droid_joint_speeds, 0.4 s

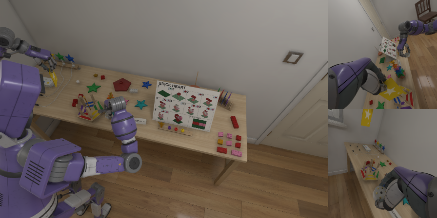R joints 64 38 -22 119 74 -93 7, 444 -111 1002, -17 14 -98, 66 75 -1, 35, tips 15 22 124, 23 72 125, 7 72 125, -10 43 56. L joints 147 65 -85 107 115 -79 -2, 442 204 1221, 0 0 -100, -64 77 0, 0, tips 15 -39 124, 24 -53 126, 6 -53 125, -10 -43 55. Torso joints 432. Base. Camera 5 -656 1909, 54 24 -80, 43 -90 2

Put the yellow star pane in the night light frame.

[0.13, -0.21, -0.20, -0.10, -0.19, 0.02, 0.09, 0.79, 0.000, 0.000, 0.000, 0.000, 0.000, 0.000, 0.000, 0.000, 0.000, 0.000, 0.000, 0.000, 0.00, 0.00, 0.00, -0.01, 0.00, 0.00, -0.01, 1.00, 0.000, 0.000, 0.000, 0.000, 0.000, 0.000, 0.000, 0.000, 0.000, 0.000, 0.000, 0.000, 0.000, 0.001, -0.001, 0.000]
